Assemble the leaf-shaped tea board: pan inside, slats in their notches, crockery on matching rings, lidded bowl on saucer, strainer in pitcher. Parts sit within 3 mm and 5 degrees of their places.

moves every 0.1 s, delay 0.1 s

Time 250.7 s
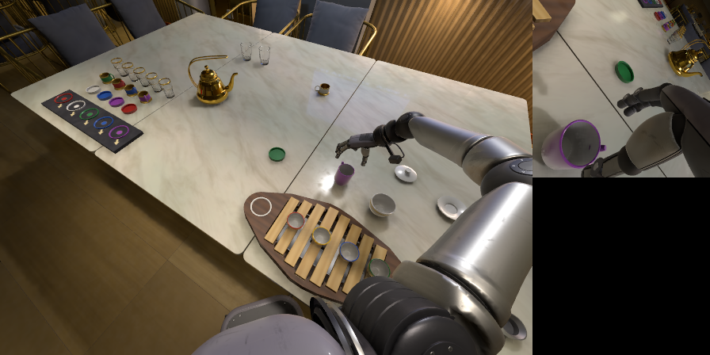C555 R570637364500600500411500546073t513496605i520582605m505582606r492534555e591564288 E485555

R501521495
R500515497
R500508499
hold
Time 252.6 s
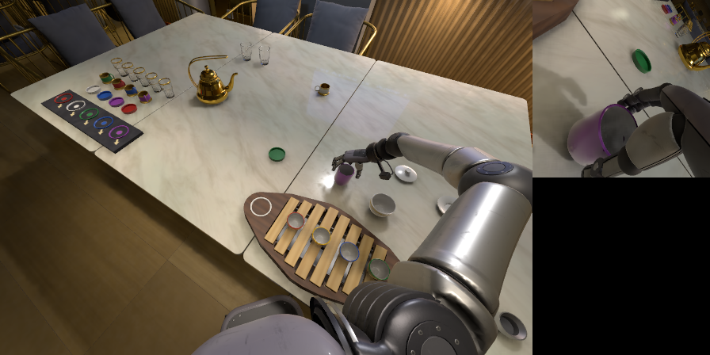C555 R571653363500600500411500546073t513496605i520582605m505582606r492534555e588570292 E485555

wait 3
Rt502511500i498493501m498489500
hold
Rm499490499
R499499499i499496499
Rm500496499
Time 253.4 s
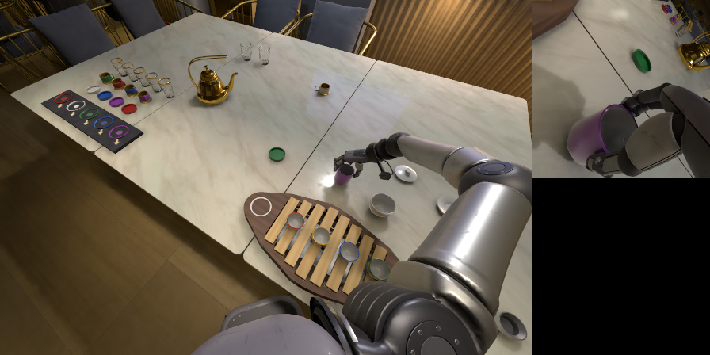C555 R571653363500600500411500546056t514506605i518576606m503573606r492534555e588570292 E485555

Rt500504499i500497499m500495499
Rt500505499i500497500m500494499
Rt500507498m500493499
Rt499508499
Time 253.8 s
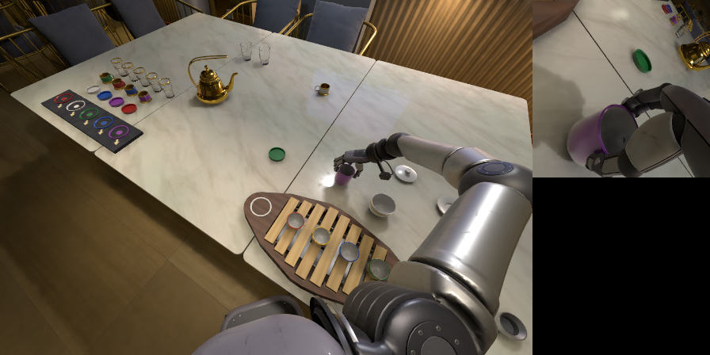C555 R571653363500600500411500546053t515506604i518572605m503571605r492534555e588570292 E485555

Rt499509500i500497500
hold
hold
R499490499
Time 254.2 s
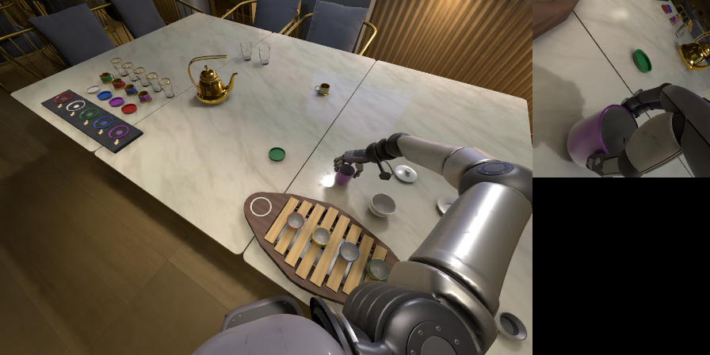C555 R571653363500600500411500546052t515506604i518572605m503571605r492534555e588570292 E485555

R499480499
R499464499
R500451500499502500500
R503447502499512499500
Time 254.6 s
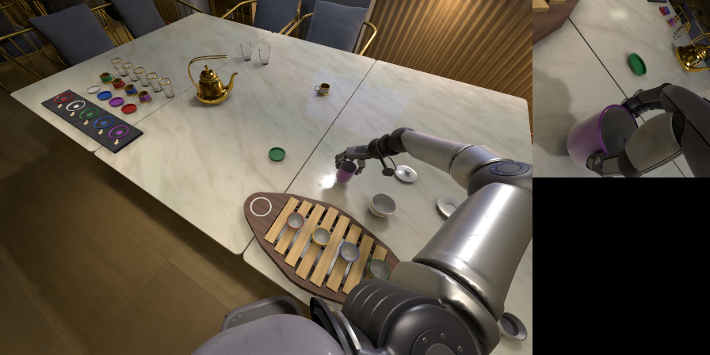C555 R571646363500600500411500546052t515506604i518572605m503571605r492534555e589568290 E485555

R506450505499522499500
R508460507500531500500
R510470509500536500500
R510479509501538500500
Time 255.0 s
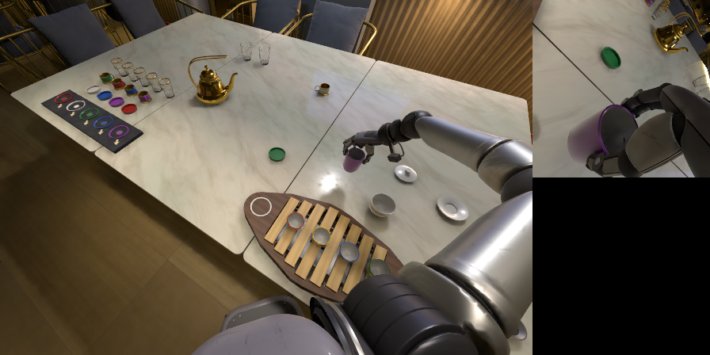C555 R573632364501600499425501566052t515506604i518572605m503571605r492534555e593562283 E485555

R510484510501539500500e498475492
R511487510501539500500
R511488510500539500500
R512489510500538500500
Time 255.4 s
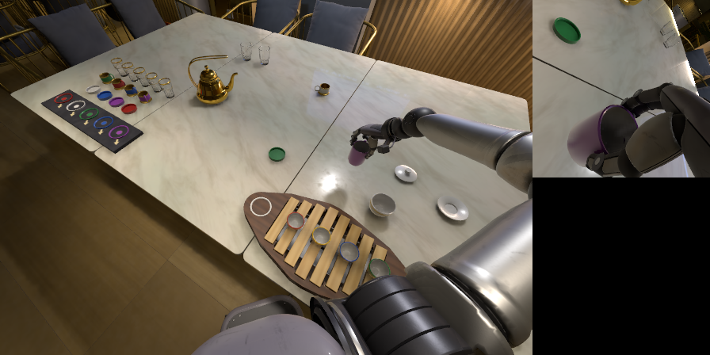C555 R577627368501600499459501591052t515506604i518572605m503571605r492534555e593554280 E485555

R511489509501538500500
R510491508501535500500
R508492507501530500500
R506494506500522500500
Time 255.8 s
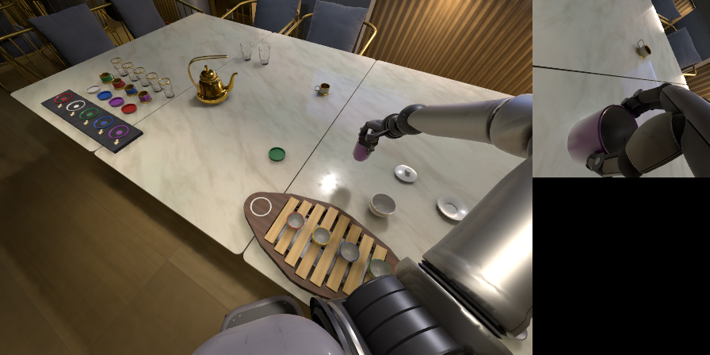C555 R580624371500600499497501600052t515506604i518572605m503571605r492534555e582539286 E485555

R504495504500515500500
hold
hold
hold
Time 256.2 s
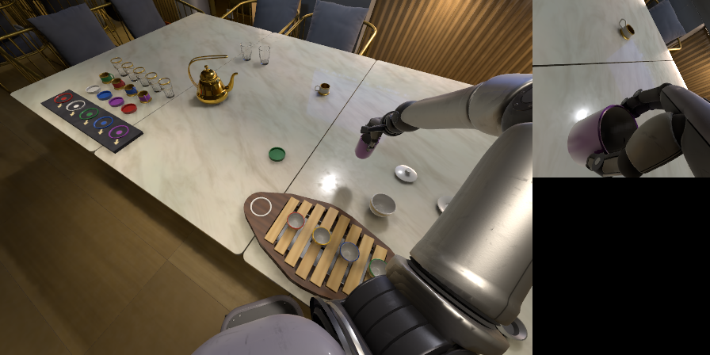C555 R582623372500600499514501599052t515506604i518572605m503571605r492534555e573533290 E485555

R499498499500501500500
hold
hold
R499499499
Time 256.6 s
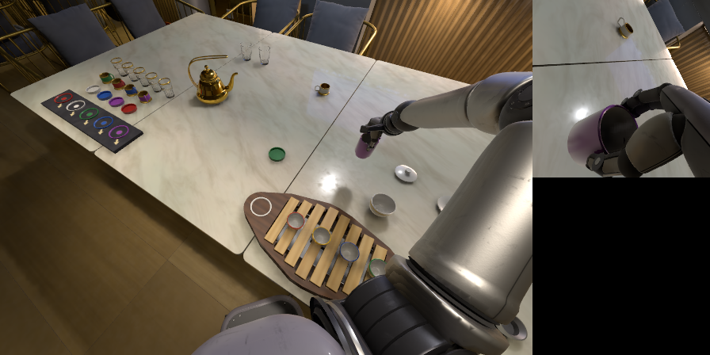C555 R582623372500600499515501599052t515506604i518572605m503571605r492534555e572533291 E485555

B500503495
B501509486
B502516476
B503522466
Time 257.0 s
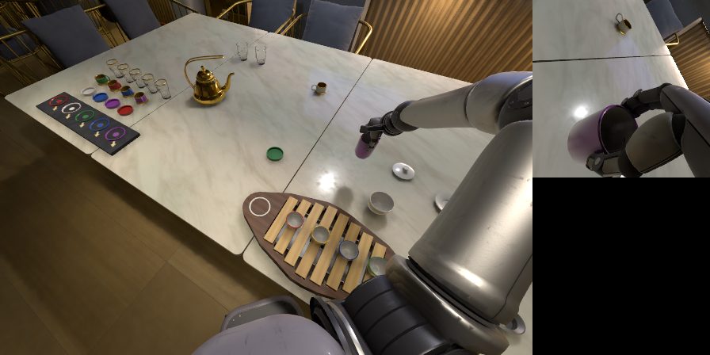C555 R582624372500600499515501599052t515506604i518572605m503571605r492534555e571533291 E485555

B504528457
B505533449
B505538442
B506541435
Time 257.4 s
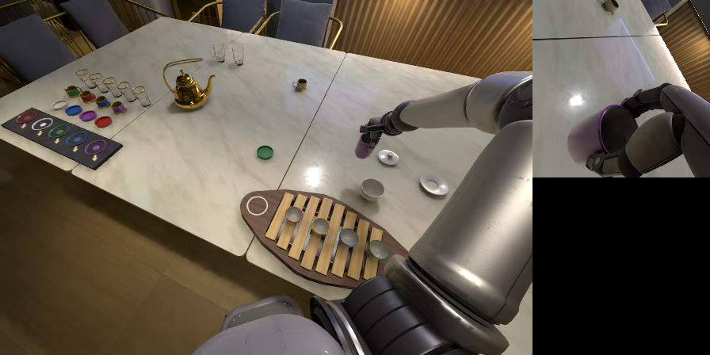C555 R582623372500600499515501599052t515506604i518572605m503571605r492534555e571533293 E485555

B508545429
B509548425
B508550422
B508550420
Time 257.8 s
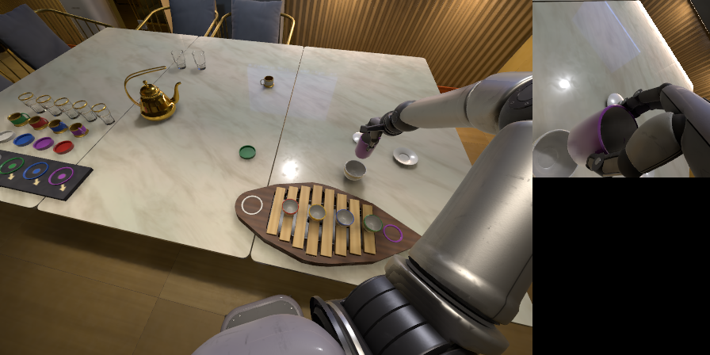C555 R582623372500600499515501599052t515506604i518572605m503571605r492534555e572533294 E485555

B509551419
B509551420
B509549422
B508547426
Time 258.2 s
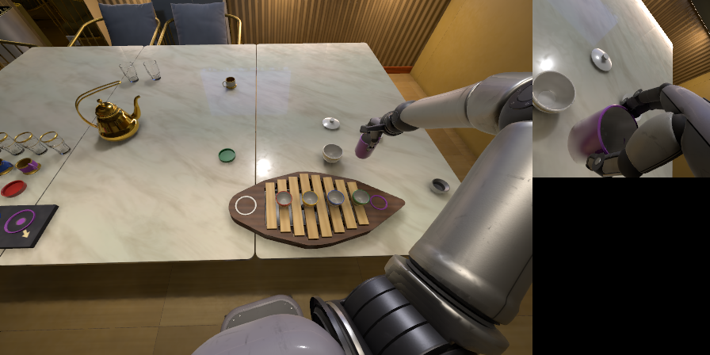C555 R582623372500600499515501599052t515506604i518572605m503571605r492534555e572533294 E485555

B508545430
B507541436
B506537442
B504532450
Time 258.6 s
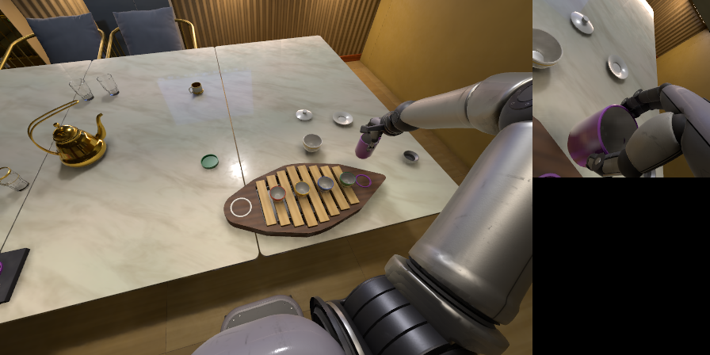C555 R582623372500600499515501599052t515506604i518572605m503571605r492534555e573533293 E485555

B504526458
B503520467
B502515477
B501509487
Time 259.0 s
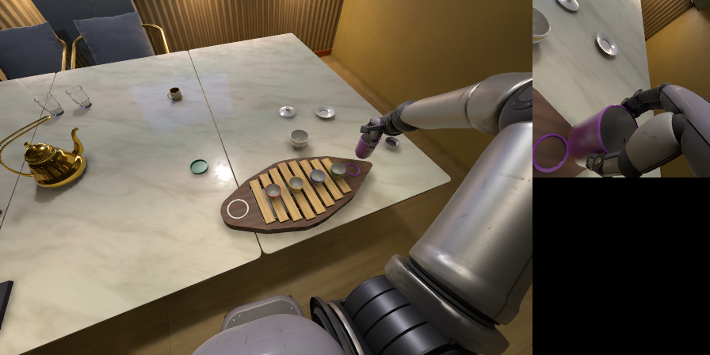C555 R582623372500600499515501599052t515506604i518572605m503571605r492534555e572533292 E485555

hold
hold
hold
hold
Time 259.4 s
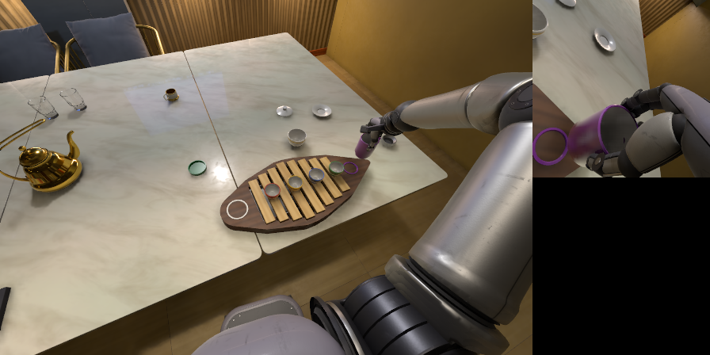C555 R582623372500600499515501599052t515506604i518572605m503571605r492534555e572533291 E485555

hold
R493509498502499499500
R490522497503498498500
R487535496504498498500
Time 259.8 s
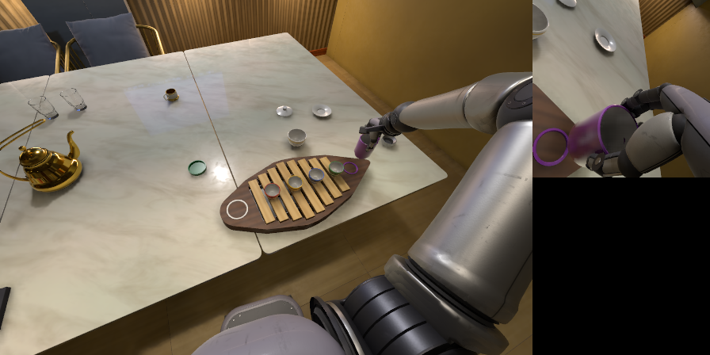C555 R581625372500600500515500599052t515506604i518572605m503571605r492534555e571533291 E485555

R488541496504498498500
R491538497
R495530497
R498518498
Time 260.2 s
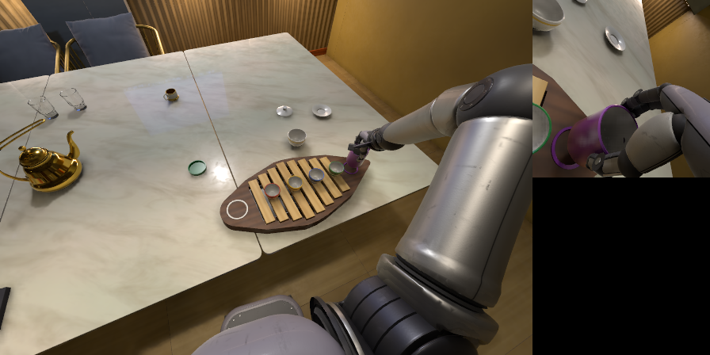C555 R578637371502600504513496599052t515506604i518572605m503571605r492534555e566537298 E485555

hold
hold
hold
hold
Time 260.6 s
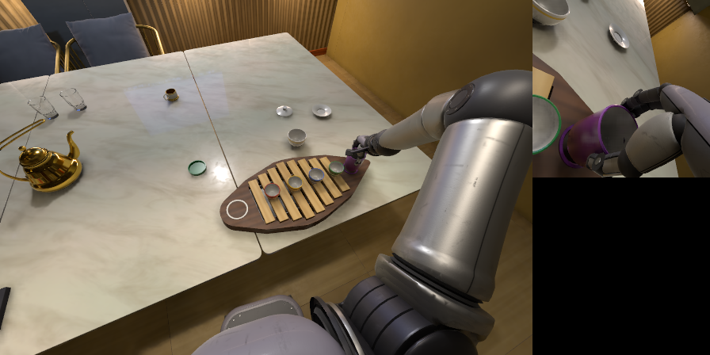C555 R578640371502600504513496599052t515506604i518572605m503571605r492534555e565540300 E485555

R499500499
hold
R499501500
R500502500
R500504500
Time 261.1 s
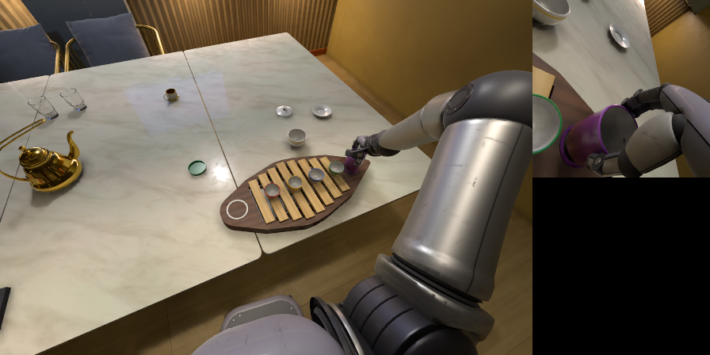C555 R578641371502600504513496599052t515506604i518572605m503571605r492534555e565540300 E485555

R500505499
R499504499
hold
hold
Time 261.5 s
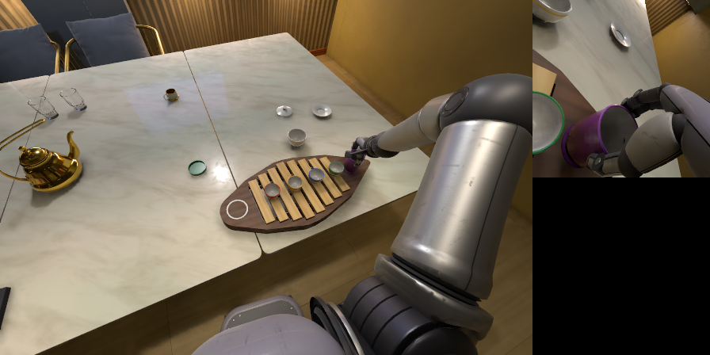C555 R578643371502600504513496599052t515506604i518572605m503571605r492534555e565541301 E485555

hold
Rt499501500i500499500m500500501
Ri500499500m500500501
Rt500499500i500501500m500501500
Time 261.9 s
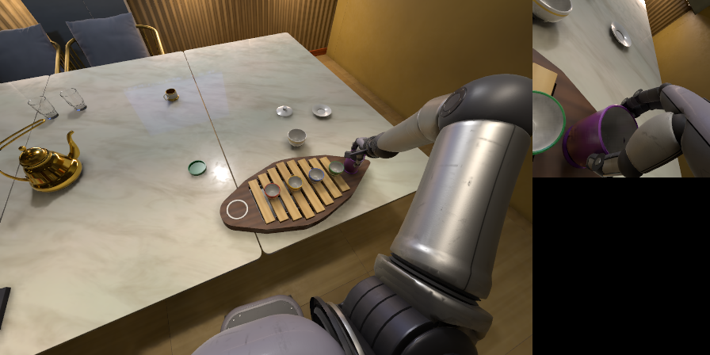C555 R578643371502600504513496599053t514506604i518572605m503572605r492534555e565542301 E485555

Rt501498500i500502500m500501499
Rt501497500i500504500m500503499
Rt500496500i500505500m500504500
Rt499494500i501506500m501507500
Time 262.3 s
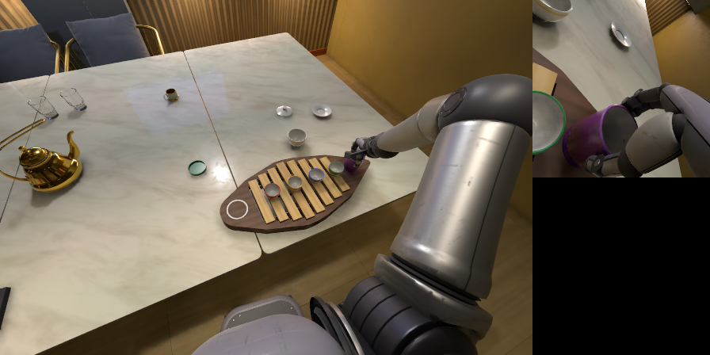C555 R578643371502600504513496599058t515504604i518575605m503574605r492534555e565542301 E485555

hold
Rt498497500i502502500m502504500
hold
hold
hold
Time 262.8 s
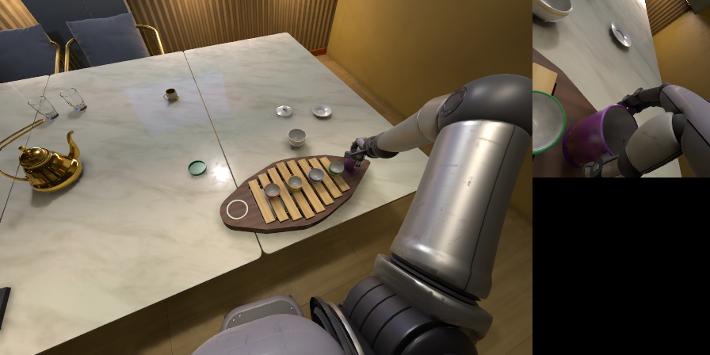C555 R578643371502600504513496599069t513498604i520579606m505580605r492534555e565542301 E485555

R499493499i500501500
R500486500
R503475501
R508467504
R518467509498501501500
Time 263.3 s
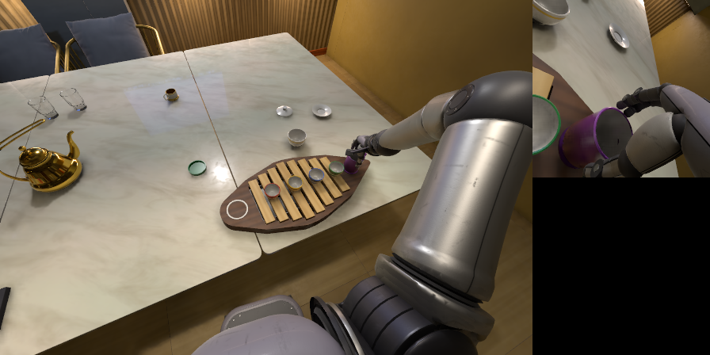C555 R578640371502600504513496599069t513498604i520580606m505580605r492534555e566540300 E485555

R528472515497502501500
R530480516
R526486513498502501500
R516491507
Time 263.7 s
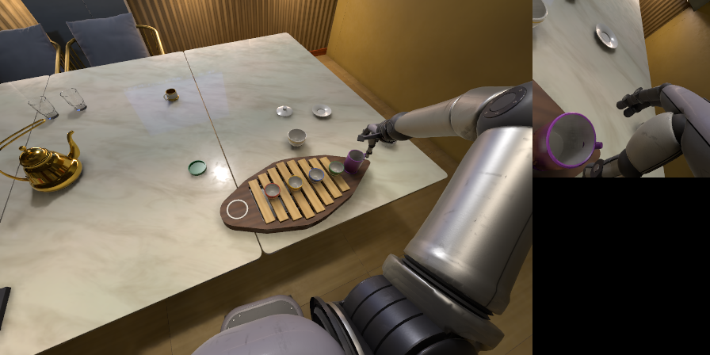C555 R585631375501600502514498599069t513498604i520580606m505580605r492534555e574540295 E485555

R508494503
hold
hold
hold
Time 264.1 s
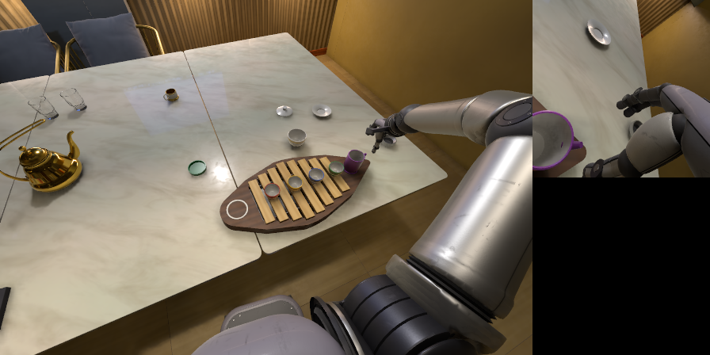C555 R590628377501600501515499599069t513498604i520580606m505580605r492534555e577542293 E485555

hold
hold
B499496503
B499490508
B498482514
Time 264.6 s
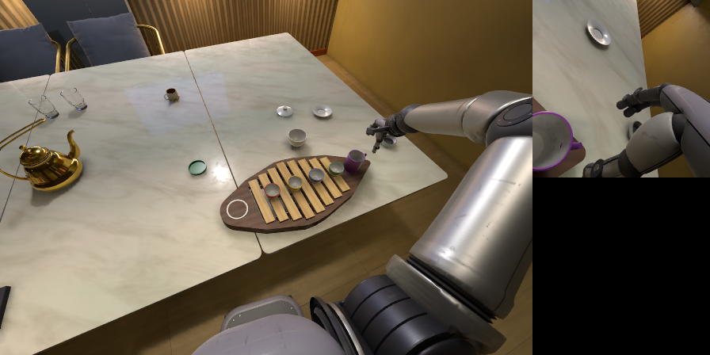C555 R590628377501600501515499599069t513498604i520580606m505580605r492534555e578542293 E485555

B497475519
B496469525
B495463530
B495456535
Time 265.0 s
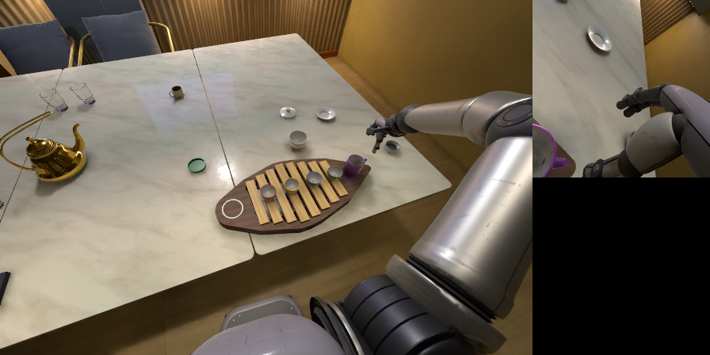C555 R590629377501600501515499599069t513498604i520580606m505580605r492534555e576542292 E485555

B494450539
B494445543
R500500500 B494441546
B494438549
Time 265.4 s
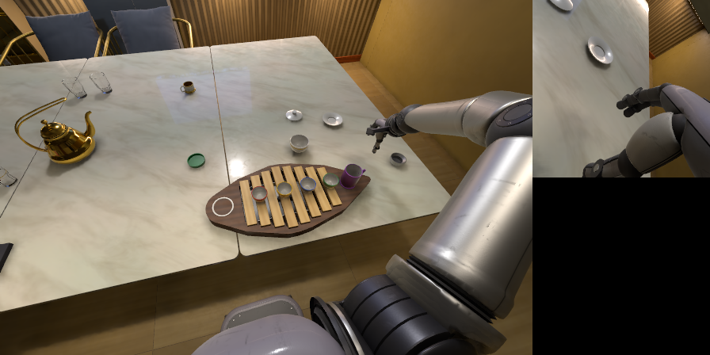C555 R590628377501600501515499599069t513498604i520580606m505580605r492534555e575542292 E485555

B493434552
B493431555
B493430556
B493429557
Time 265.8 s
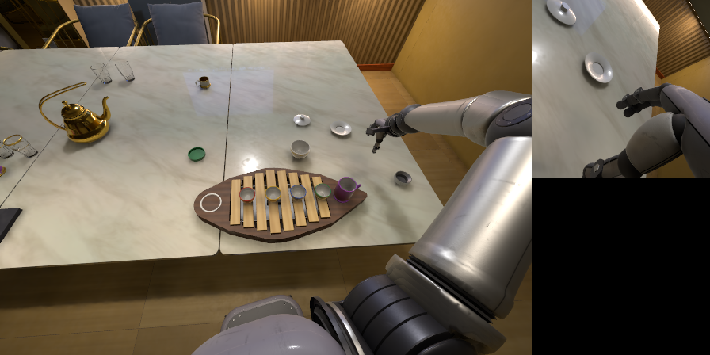C555 R590628377501600501515499599069t513498604i520580606m505580605r492534555e575542292 E485555

B493428557
B493429556
B494430555
B494432554
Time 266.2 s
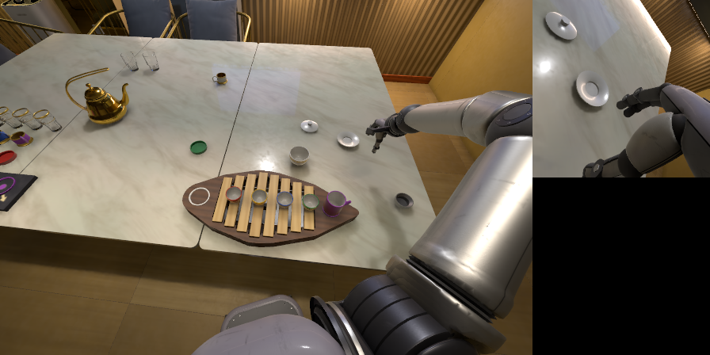C555 R590629377501600501515499599069t513498604i520580606m505580605r492534555e574542292 E485555

B493434552
B493438550
B494442547
B494446543
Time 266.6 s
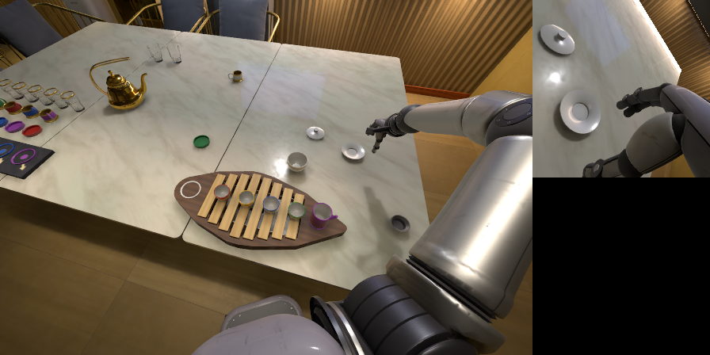C555 R589629377501600501515499599069t513498604i520580606m505580605r492534555e575542292 E485555

B495451538
B495457534
B496464529
B496470524
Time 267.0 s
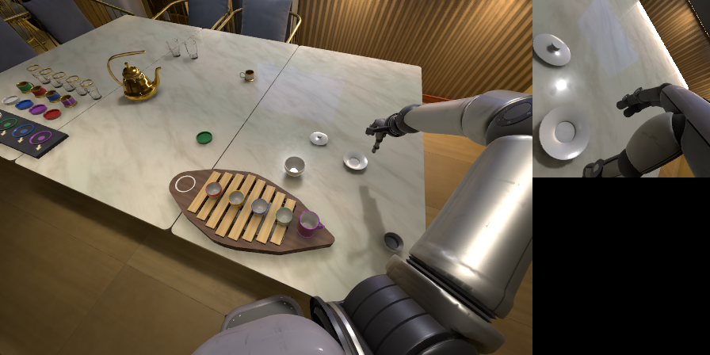C555 R589629377501600501515499599069t513498604i520580606m505580605r492534555e575542292 E485555

B497476519
B497483513
B498491507
hold
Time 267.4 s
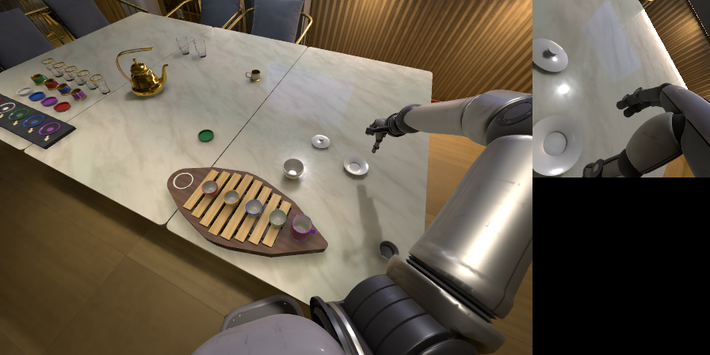C555 R589629377501600501515499599069t513498604i520580606m505580605r492534555e576542293 E485555

hold
hold
hold
hold
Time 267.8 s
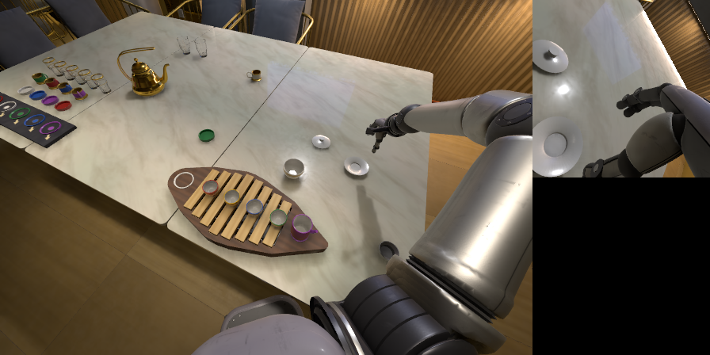C555 R590628377501600501515499599069t513498604i520580606m505580605r492534555e577542293 E485555

hold
hold
Rt500497500i498501500m498505500r500496501
Rt501489498i499512497m498513498r499500505
Rt501485496i500513496m499513498r499501507
